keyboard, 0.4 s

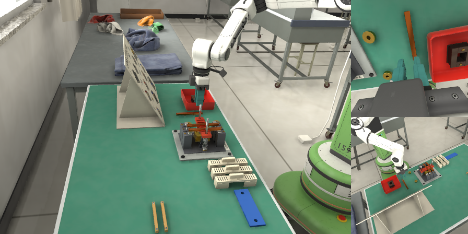R 123 567 1148, 0 100 0, -15 0 99, 19. Base. Camera 639, 2 49 87, 100 -4 0

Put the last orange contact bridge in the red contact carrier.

> a1 f3 w9
